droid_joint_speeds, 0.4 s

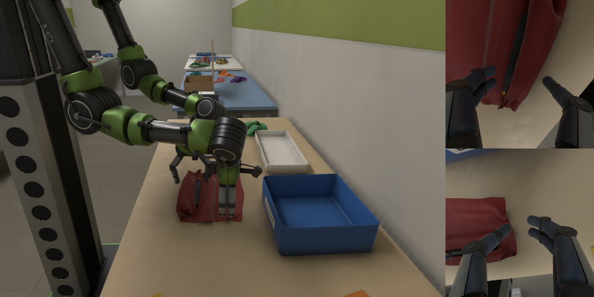R joints 22 10 80 39 -101 78, 501 -315 74, -1 0 -100, -10 -100 0, 26, tips 0 -22 146, 12 21 147, -12 21 147. L joints -41 21 62 31 -108 54, 395 -119 55, 0 0 -100, -99 -17 0, 77, tips 0 48 146, 12 -46 147, -12 -46 147. Torso joints 733. Base. Camera 455 -946 524, 5 91 -40, 100 -5 0

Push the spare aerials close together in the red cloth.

[-0.01, 0.04, -0.05, 0.00, -0.01, -0.07, 0.79, 0.000, 0.000, 0.000, 0.000, 0.000, 0.000, 0.000, 0.000, 0.000, -0.07, 0.13, -0.28, -0.14, 0.00, -0.30, 0.38, 0.000, 0.000, 0.000, 0.000, 0.000, 0.000, 0.000, 0.000, 0.000, 0.000, 0.000, 0.000, 0.000]
